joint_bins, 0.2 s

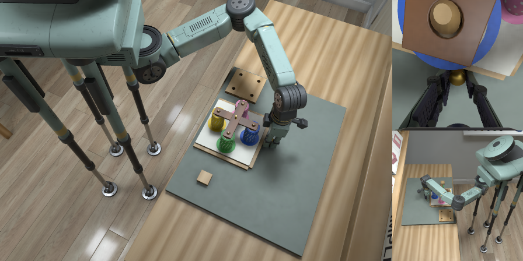R joints -29 107 87 105 73 88 -69, 662 -210 897, 0 -1 -100, 13 99 -1, 26. Torso joints 619. Base. Camera 419 -686 1819, -2 48 -88, 100 3 0

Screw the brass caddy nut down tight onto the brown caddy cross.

128 131 124 125 124 131 130 44 128 128 128 128
